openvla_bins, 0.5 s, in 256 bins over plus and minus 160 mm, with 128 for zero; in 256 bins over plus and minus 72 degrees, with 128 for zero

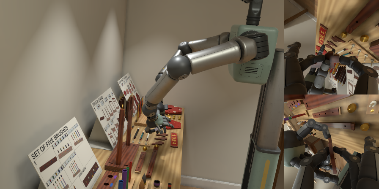R 97 180 1670, 1 86 -51, 20 50 85, 1, tips 0 -10 143, 23 86 142, 0 9 146, -23 86 142. L 91 199 1660, 23 53 81, -91 42 -2, 32, tips 0 27 128, 23 -82 143, 0 -23 131, -23 -82 143. Base. Camera 743, 9 -96 -25

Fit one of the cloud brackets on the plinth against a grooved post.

128 128 128 128 128 128 0 128 128 128 128 128 128 128 128 128 128 128 128 128 128 128 128 128 128 72 128 134 130 128 127 127 128 119 130 128 127 127 128 128 128
